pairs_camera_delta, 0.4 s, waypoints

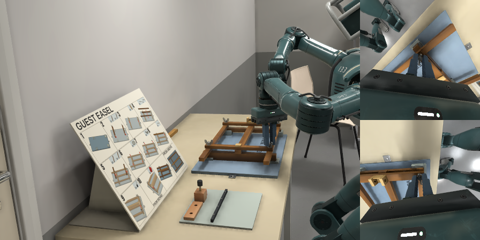R 392 -8 1719, 6 96 26, 99 -2 -15, 13. L 302 73 1446, 7 96 25, -95 14 -28, 12. Base. Camera 1323, -6 -96 -26

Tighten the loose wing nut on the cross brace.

R: position x=+0 y=+1 z=+0 rotation rx=-0.8 ry=-12.6 rz=-3.3 grip=+26 | L: position x=-2 y=+0 z=+0 rotation rx=-0.6 ry=-13.1 rz=-3.1 grip=+27 | base forward=+0 left=+0 turn_left=+0.0
